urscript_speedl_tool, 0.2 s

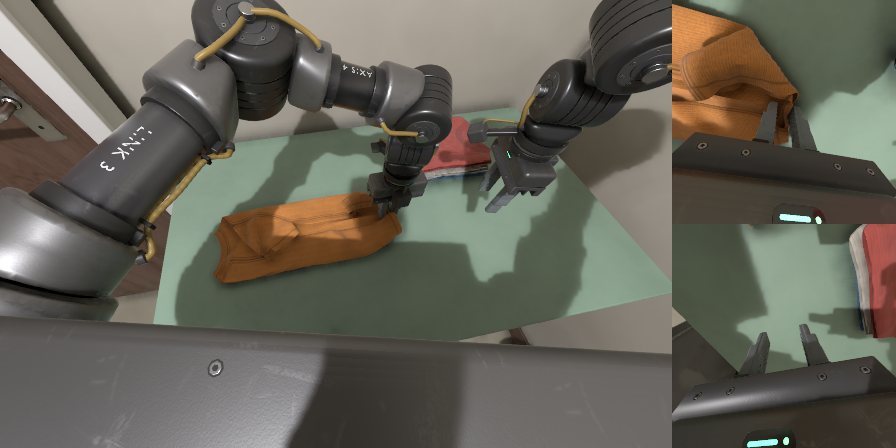R 300 396 301, 0 100 0, 6 0 100, 43. L 124 505 339, 0 100 0, 98 0 20, 20. Base. Camera 529, 0 86 51, 100 0 0

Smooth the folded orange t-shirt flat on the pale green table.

speedl(in_tool([0.000, 0.000, 0.000, 0.00, 0.00, 0.00]), a=5) # right
rq_move(156) # right
speedl(in_tool([0.002, 0.002, -0.041, 0.00, 0.00, 0.00]), a=5) # left
rq_move(209) # left
set_base([0.000, 0.000, 0.00])
